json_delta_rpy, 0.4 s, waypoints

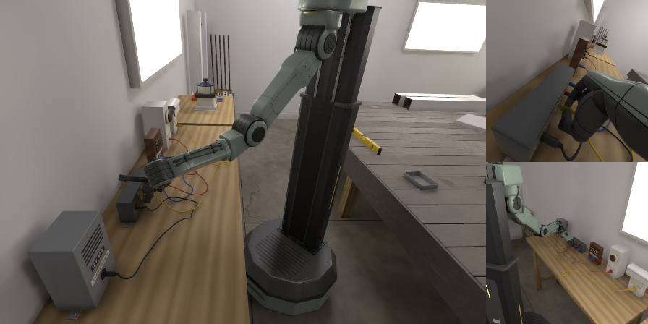R 689 -230 38, 15 -30 -94, -62 -77 14, 0, tips 23 42 128, 25 67 131, 8 54 76, -13 52 67. Base. Camera 989 546 627, -62 -61 -49, -71 70 4

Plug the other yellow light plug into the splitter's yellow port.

{"arm": {"position": {"x": 1.3, "y": -0.7, "z": -0.4}, "thumb": {"thumb_x": 1.9, "thumb_y": 7.9, "thumb_z": -4.0}, "index": {"index_x": 1.7, "index_y": -8.6, "index_z": -4.8}, "middle": {"middle_x": 0.0, "middle_y": 0.0, "middle_z": -0.2}, "ring": {"ring_x": 0.0, "ring_y": 0.0, "ring_z": -0.2}}, "base": {"forward": 0.4, "left": 0.0, "turn_left": 0.0}}
